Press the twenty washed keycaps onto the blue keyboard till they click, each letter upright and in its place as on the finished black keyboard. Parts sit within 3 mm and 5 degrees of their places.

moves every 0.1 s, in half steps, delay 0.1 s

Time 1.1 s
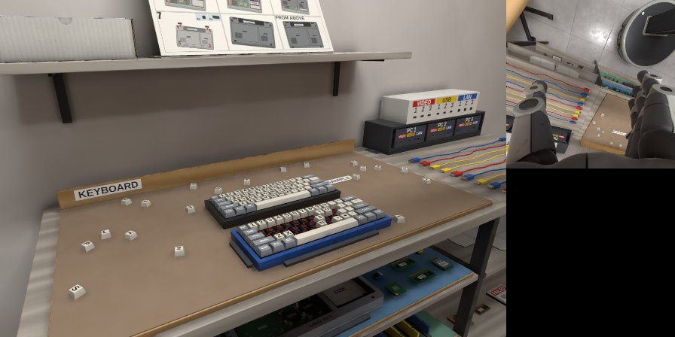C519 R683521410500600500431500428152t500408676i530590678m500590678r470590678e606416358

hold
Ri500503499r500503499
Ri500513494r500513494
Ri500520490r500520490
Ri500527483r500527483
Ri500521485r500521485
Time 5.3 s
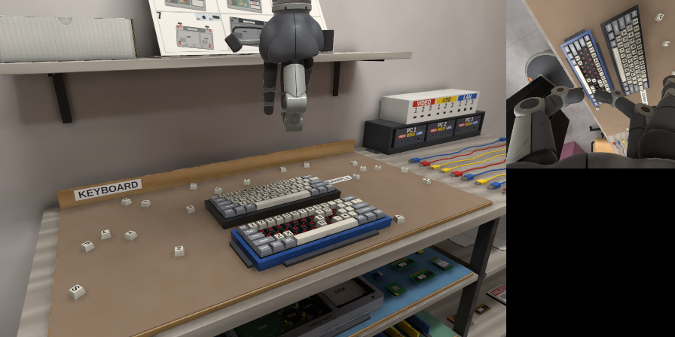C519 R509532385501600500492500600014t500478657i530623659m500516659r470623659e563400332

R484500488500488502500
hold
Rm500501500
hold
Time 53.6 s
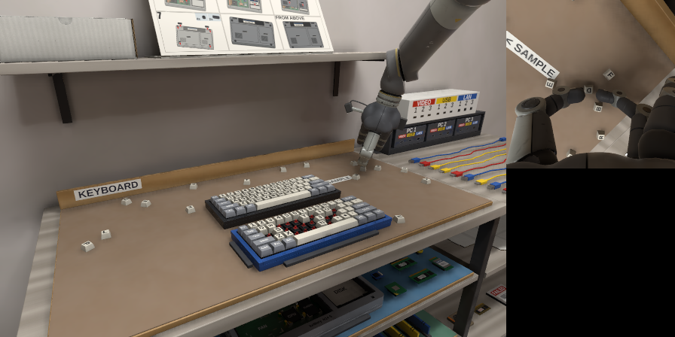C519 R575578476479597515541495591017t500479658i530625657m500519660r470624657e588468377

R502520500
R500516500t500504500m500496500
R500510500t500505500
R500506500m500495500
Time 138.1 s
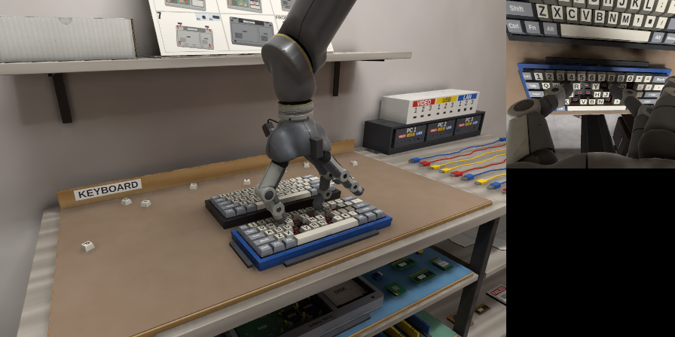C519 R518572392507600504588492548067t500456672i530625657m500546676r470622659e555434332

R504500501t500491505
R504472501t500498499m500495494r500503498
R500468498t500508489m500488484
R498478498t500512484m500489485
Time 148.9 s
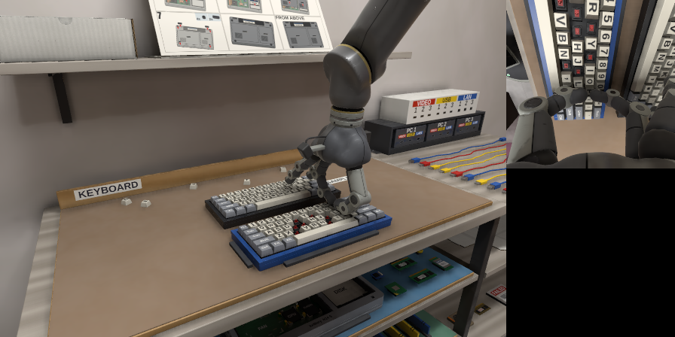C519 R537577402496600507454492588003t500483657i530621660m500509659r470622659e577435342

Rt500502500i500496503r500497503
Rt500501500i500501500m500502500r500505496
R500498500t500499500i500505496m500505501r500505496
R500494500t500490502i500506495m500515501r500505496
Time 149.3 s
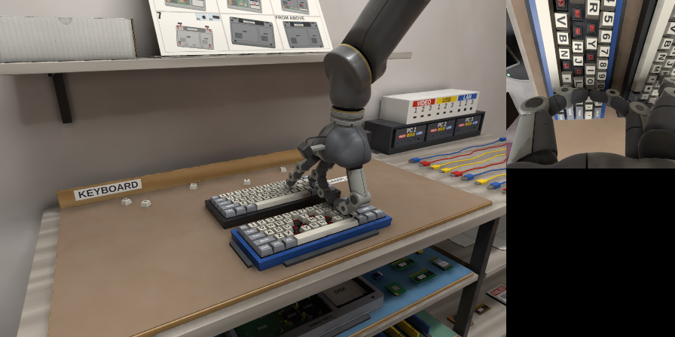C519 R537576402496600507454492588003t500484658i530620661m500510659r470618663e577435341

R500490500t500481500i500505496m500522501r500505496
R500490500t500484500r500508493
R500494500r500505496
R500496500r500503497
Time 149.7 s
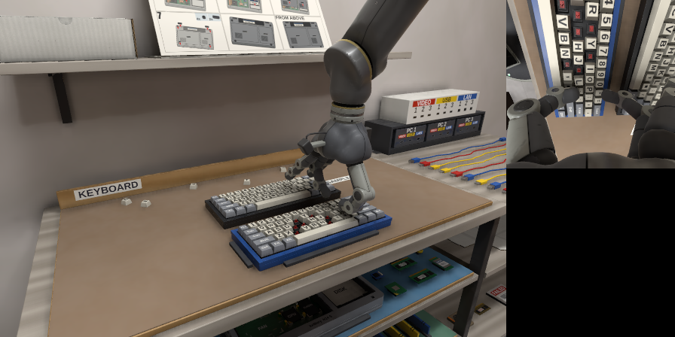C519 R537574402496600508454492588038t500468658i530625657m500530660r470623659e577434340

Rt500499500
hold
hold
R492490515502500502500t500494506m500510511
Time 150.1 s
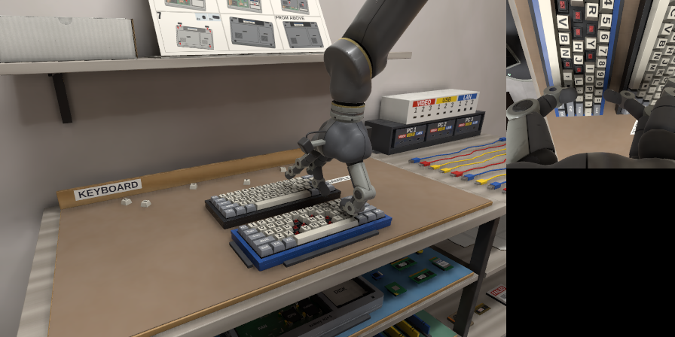C519 R537574402496600508454492588042t500466658i530625657m500532660r470624657e577434340

R484480529504500501500t500488515m500513516
R481478535504500501500t500488515
R480482538505498503500m500505506
R485486533505498503500m500501502
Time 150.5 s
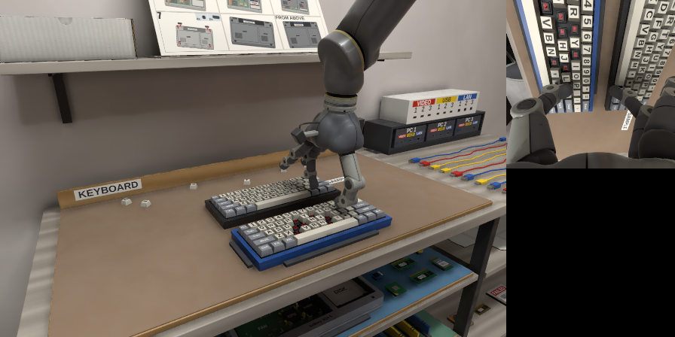C519 R533570409494599511453488588069t500453674i530625657m500545676r470624657e576434341

R489494522
R493502509
R498510502t500500499
R502522500
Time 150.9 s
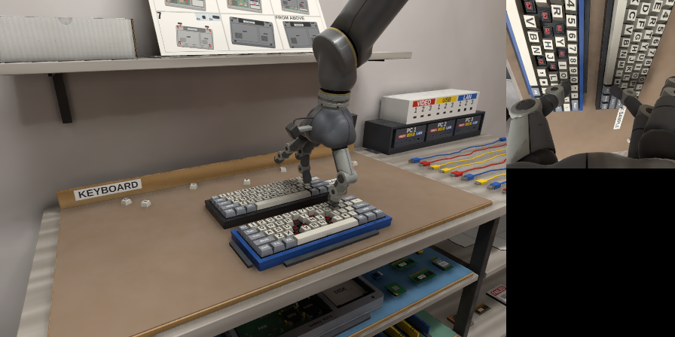C519 R531570412494599512453487587070t500453675i530625657m500546677r470624657e576436343

R500530500
R500534500
R500540500
Rt500498502
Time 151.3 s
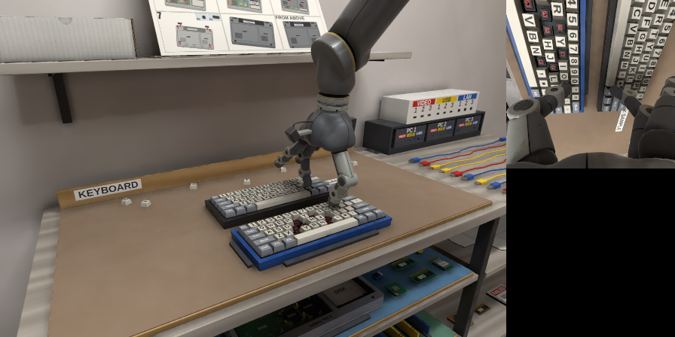C519 R532572412495599509453490588068t500455672i530625657m500546677r470624657e575437345

R498536502t500497503
R498536502509500505500t500496504
Rt500495505
R498530502
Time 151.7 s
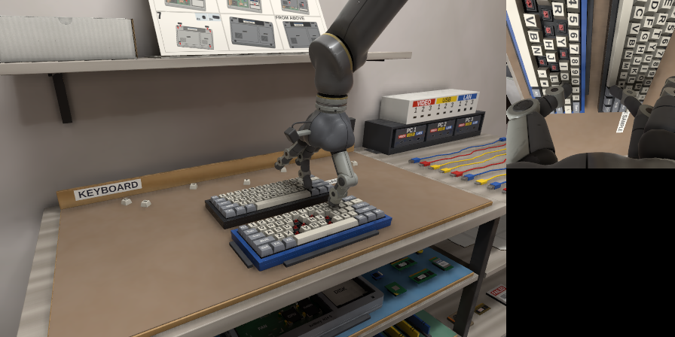C519 R532572412496600508453491588067t500455672i530625657m500546677r470624657e575437346

R498502502t500494505
R500474502t500500498m500496494
R502468498t500507489m500488483
R498478498t500511483m500489485
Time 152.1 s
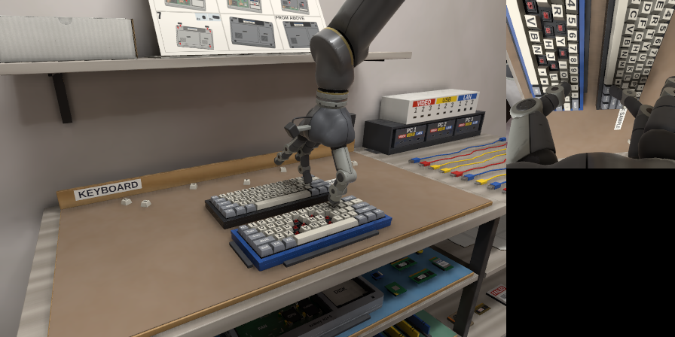C519 R531568413495599510453489588065t500453674i530625657m500542673r470624657e576436343

R484494500504500501500t500511486m500490491
R464500500504500497500t500508491m500490497e486502504
R433502496507496491500m500488499e466510513
R404506495510494484500t500503499m500494499e438516518
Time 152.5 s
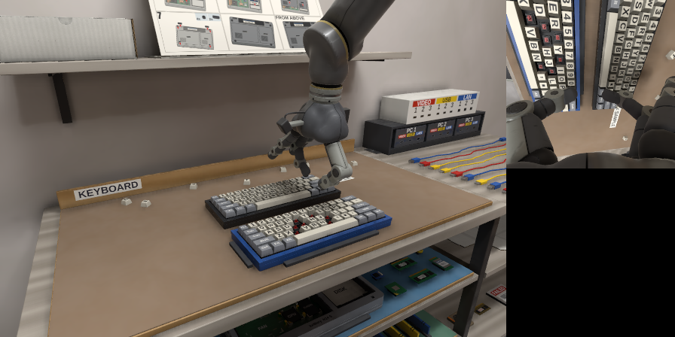C519 R523567412497599514452486587034t500468657i530625657m500525660r470624657e572436342

R390510495513494482500t500503501m500495500
R392512495513494482500t500505502m500496500
R390512493513494480500t500506501
R380514494515494477500t500505500
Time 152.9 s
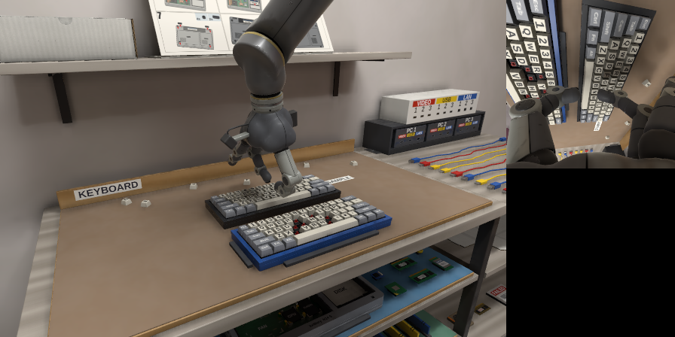C519 R499569411510597523446486583024t500472658i530625657m500520660r470624657e553442346

R371516492516492475500t500504500
R367518492516492475500t500504500
R371518492514492475500t500499500
R379518493513494478500t500500499i500498502m500498499r500497503
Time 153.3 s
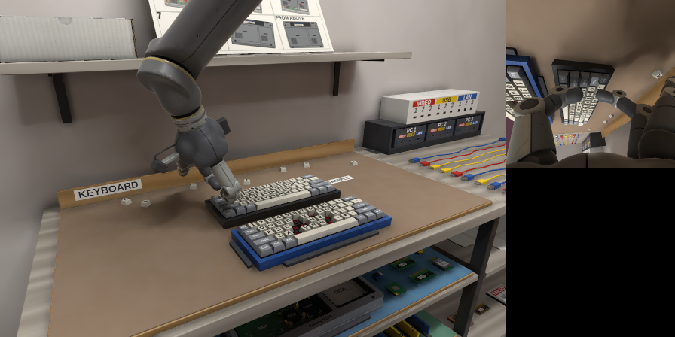C519 R471573409526590534439488579020t500476658i530625657m500519660r470624657e526458346

R390516495513494480500t500501500i500499500m500499500r500501500
R402516495511494482500t500502499i500498502m500498499r500497502
R412516495508494485500t500502500i500497502r500497502
R435512498507496491500t500502500i500504496m500501500r500503497
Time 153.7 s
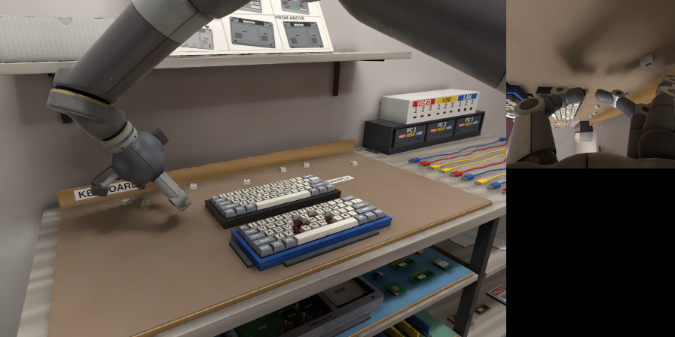C519 R448576408538583541435492576017t500477657i530621660m500517659r470619662e505480341

R461508498i500504496m500502501r500505496
R484502500502498500500r500505496
R494502501i500501499r500505496
R498502500500500500500t500501500r500502498
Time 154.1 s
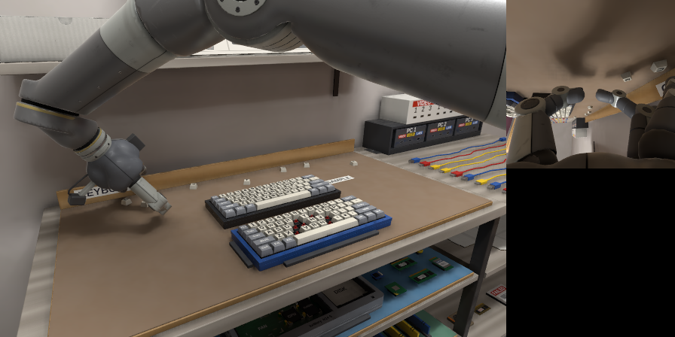C519 R443577408539582543434492575018t500478658i530625657m500519660r470623659e501487339

hold
Rr500502498
R500506500r500503497
R500514500
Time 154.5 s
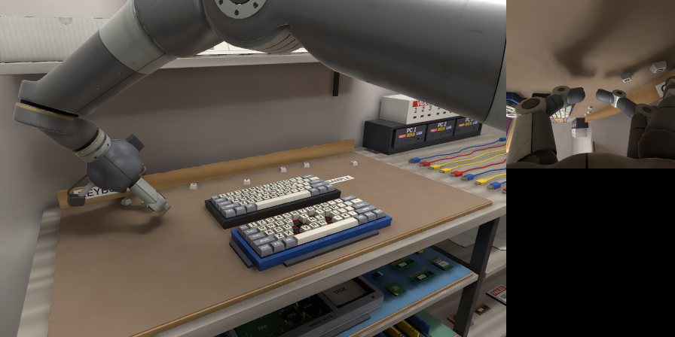C519 R443577408539582543434492575017t500479657i530625657m500519660r470622659e501488339

R502518502
R502518502r500504496
R502514500
R502508500
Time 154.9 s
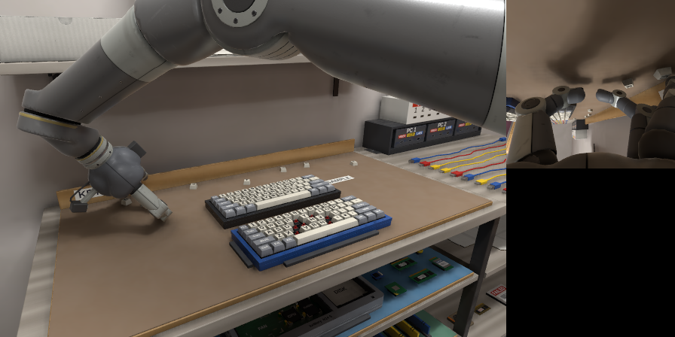C519 R443581408539581543434492575017t500479658i530625656m500519660r470622659e500490339

R507504495i500499501e507492507
R512502486
R520500475
R528500459i500497503
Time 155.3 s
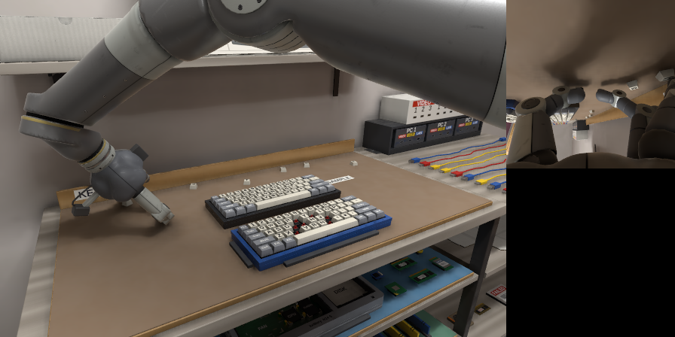C519 R446581405538582543434491575017t500479658i530626655m500519660r470622659e502485340

R537500450i500497503
R540500445
R540500443i500496504
R540500443
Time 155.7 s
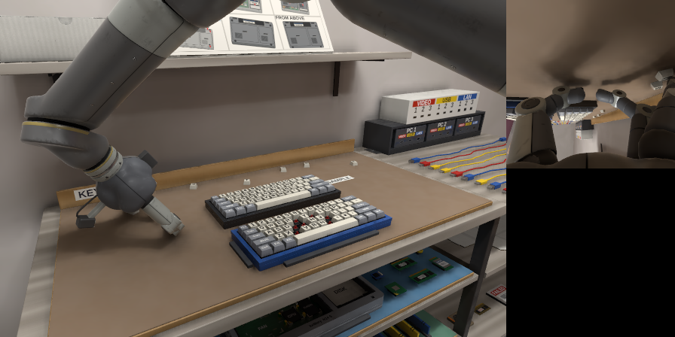C519 R453581395538582544434491575017t500479658i530626656m500519660r470622659e506475337

R540500443
R540500443i500499501e520464487
R540500443i500499501
R540500445
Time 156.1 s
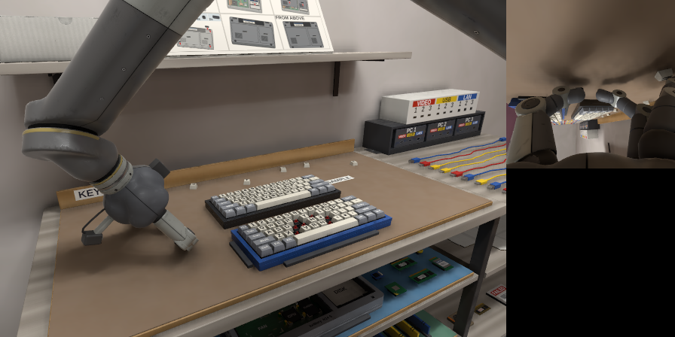C519 R462581382538582544434490575017t500479658i530626656m500519660r470622659e510465333

R535500450i500499501
R528502459
R522502472
R513500482
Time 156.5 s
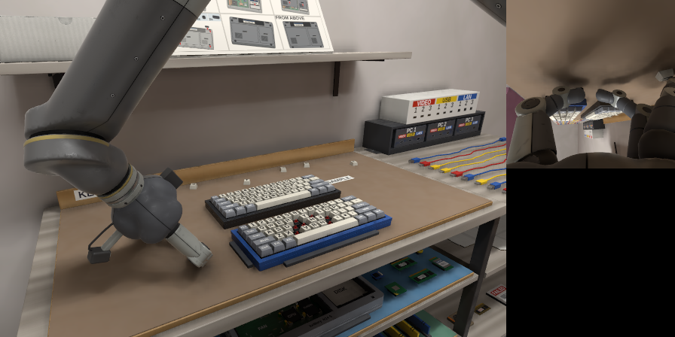C519 R470581371538582544434491575017t500479658i530627655m500519660r470622659e515458328

R503494491
R496488501
R494482503i500497503
R498478500i500499501
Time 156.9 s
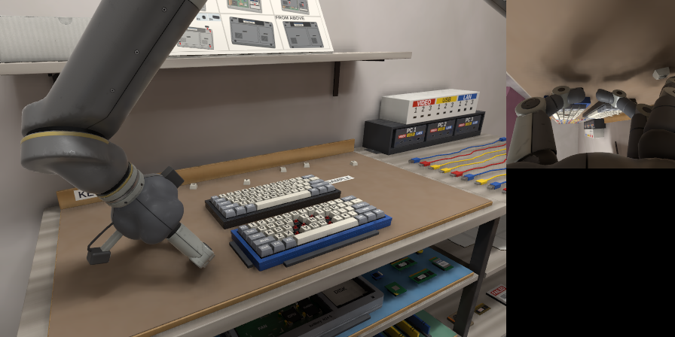C519 R470579370538582543434491575017t500479658i530625657m500519660r470622659e515456327

R500484500
hold
hold
hold
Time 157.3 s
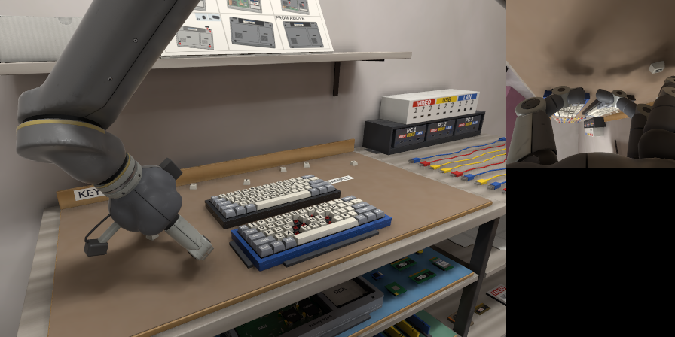C519 R470577370539582543434492575017t500479658i530624658m500519660r470622659e516456327

R491496505496498503500
R482494513490494504500
R471494523481488507500
R460496530472482513500
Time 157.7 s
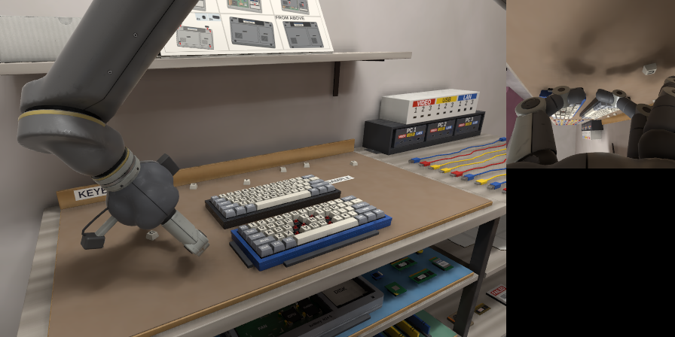C519 R465576373534586538431496572017t500479658i530624658m500519660r470622659e518456330

R457498535464480518500
R455500535463476520500e537510571
R453500538465474524500
R453502538465476524500
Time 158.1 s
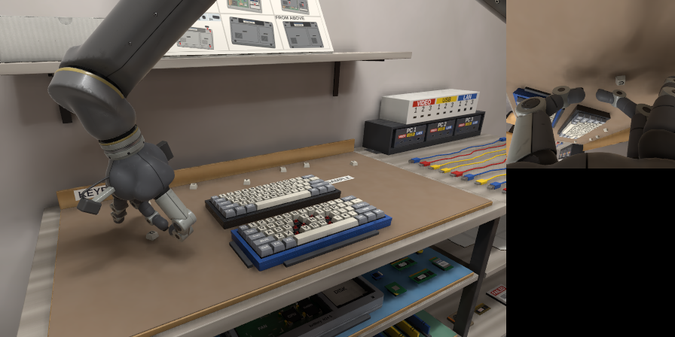C519 R455576380516597518419503558017t500479658i530624658m500519660r470622659e525458344

R459504533471478523500
R464504528477482520500
R473502520484488515500
R482504515491494509500
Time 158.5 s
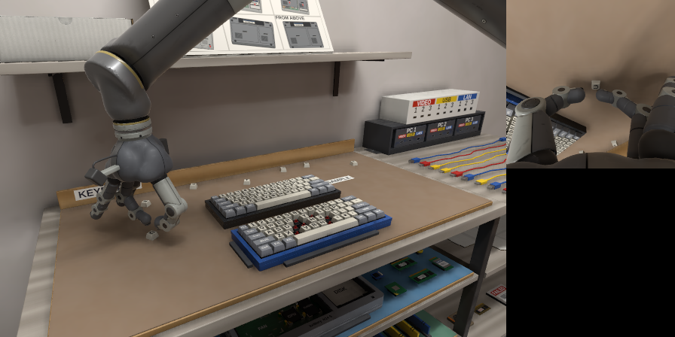C519 R446577386502600502411501546017t500479658i530624658m500519660r470622659e529464355

R491504507
hold
hold
hold
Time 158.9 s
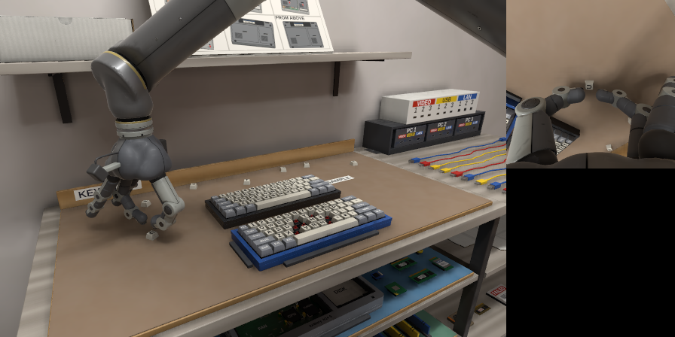C519 R445578387500600500411500545017t500479658i530624658m500519660r470622659e529465356

R500508500
R500516500
R500520498500498500500
R502518500t500504500m500496500r500503498
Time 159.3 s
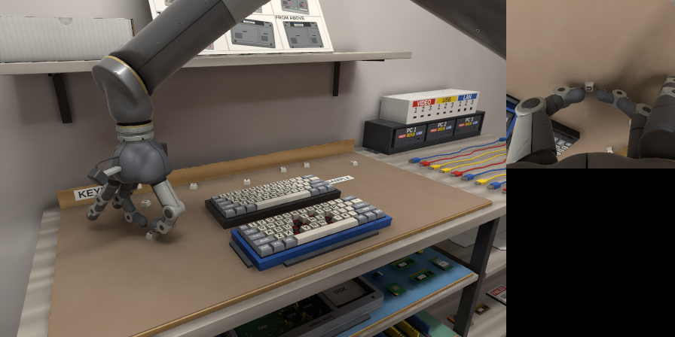C519 R445581387500600500411500545017t500479658i530624658m500519660r470622659e528467357

R502512500t500505500m500495500
R500506500m500495500
Rt500504500m500495500
Rt500503500m500495500
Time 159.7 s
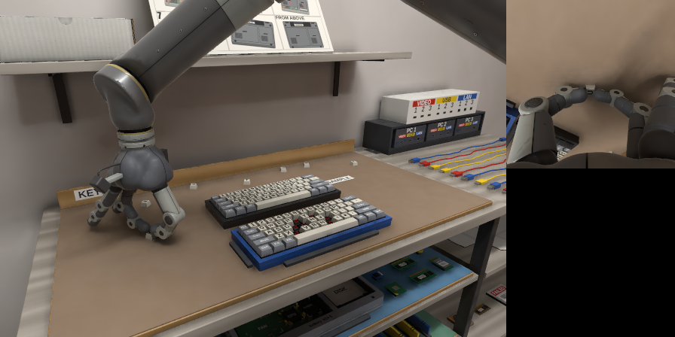C519 R445582386500600500410500545008t500483658i530624658m500514660r470624657e528467357

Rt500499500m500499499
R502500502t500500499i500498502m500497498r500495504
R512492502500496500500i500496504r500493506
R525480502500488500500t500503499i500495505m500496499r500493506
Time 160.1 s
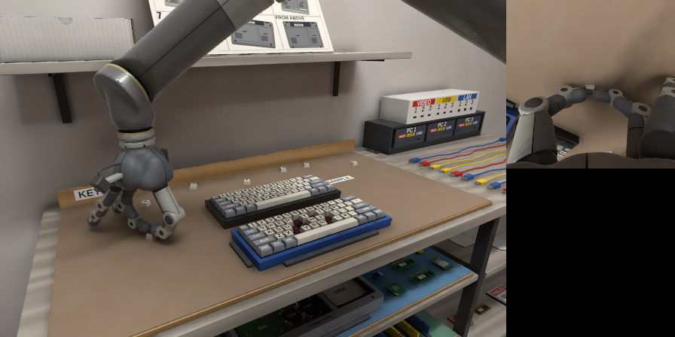C519 R446582387500600500410500544007t500483658i530623658m500513660r470622659e528467357

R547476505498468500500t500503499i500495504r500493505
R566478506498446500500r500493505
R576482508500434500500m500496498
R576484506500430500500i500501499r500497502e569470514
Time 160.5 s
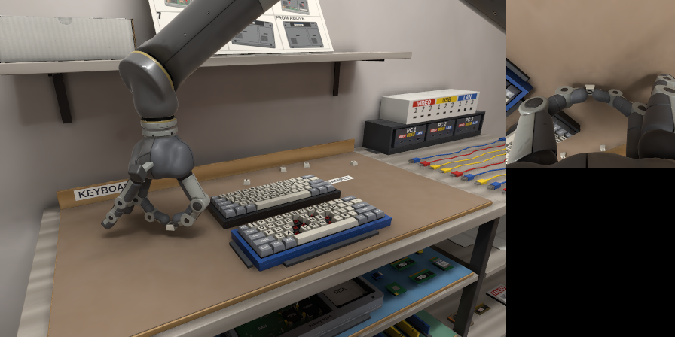C519 R457577388500600500401500514007t500483658i530615665m500513661r470613666e537461358

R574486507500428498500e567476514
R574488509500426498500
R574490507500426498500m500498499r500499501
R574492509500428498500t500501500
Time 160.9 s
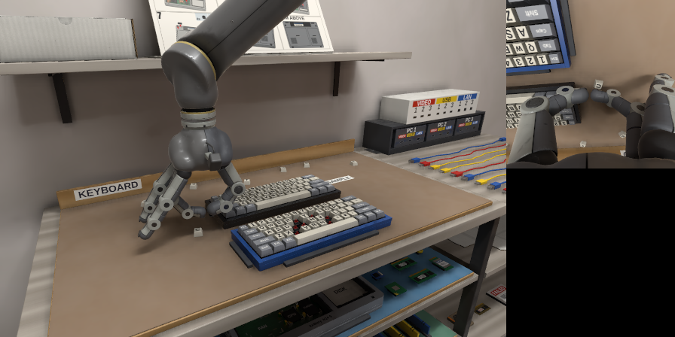C519 R474574390500600501409500459002t500485657i530613667m500510659r470611667e552454360

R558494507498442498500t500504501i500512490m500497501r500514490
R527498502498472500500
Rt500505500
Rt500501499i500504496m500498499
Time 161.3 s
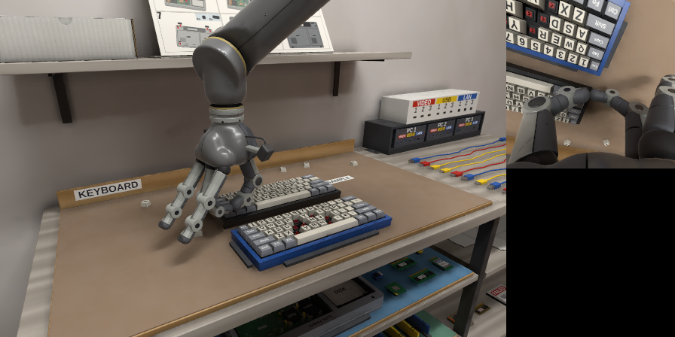C519 R484573390499600500428499430000t500488659i530623659m500508660r470623659e562451361

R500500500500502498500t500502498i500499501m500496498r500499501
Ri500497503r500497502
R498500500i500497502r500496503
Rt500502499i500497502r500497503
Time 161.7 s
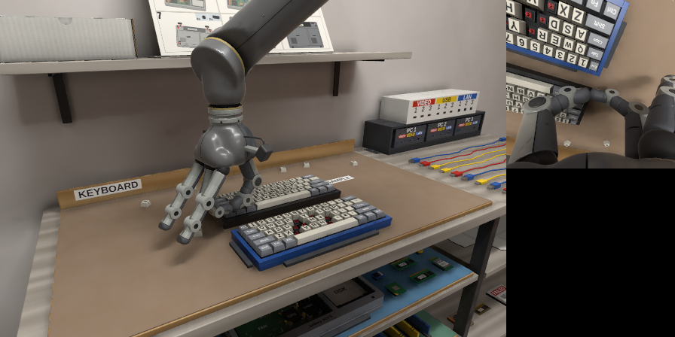C519 R484573391500600500428500431000t500488658i530619662m500507660r470619662e561451361

Ri500498502r500494504
R500494500t500500499i500501500m500500499r500496503
R500486500t500493500i500503497m500508500r500503498
R502480500t500488500i500505495m500514500r500509493
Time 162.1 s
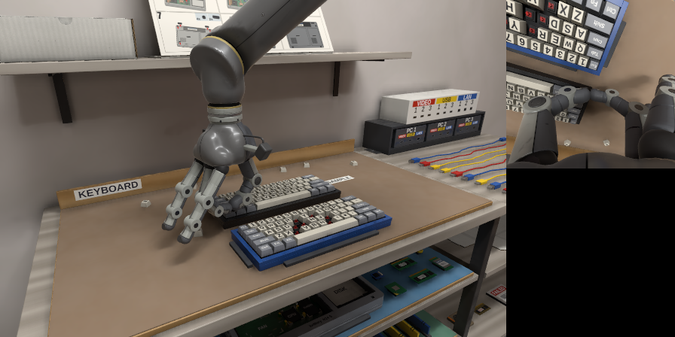C519 R484572391500600500428500431000t500486658i530618663m500509660r470617664e562450360

R502478500t500488501i500505496m500514501r500508493
R500484500t500492500i500507493m500509500
R498492500m500504500r500504496
Rr500503497
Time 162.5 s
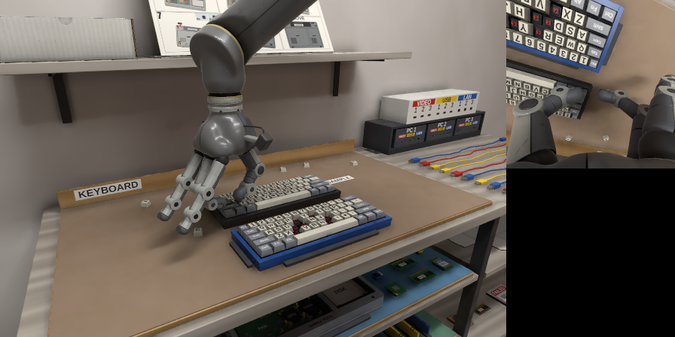C519 R484569391500600500428500431024t500476658i530620661m500523660r470621661e563449359

R500500500i500503497
Rt500501500i500503497m500499500
R496502499500506500500i500503497r500503497
R488502498500516500500i500503497
R475506498500534500500i500503497r500503497
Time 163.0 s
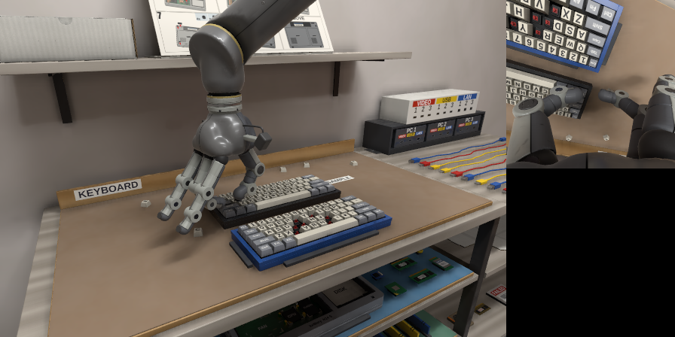C519 R484569390500600500426500432024t500475657i530618663m500522660r470620662e562449359

R465514497500554500500r500503497
R459520496500568500500i500505496r500503497
R457524497500574500500r500503497
R459524494500568500500i500506495
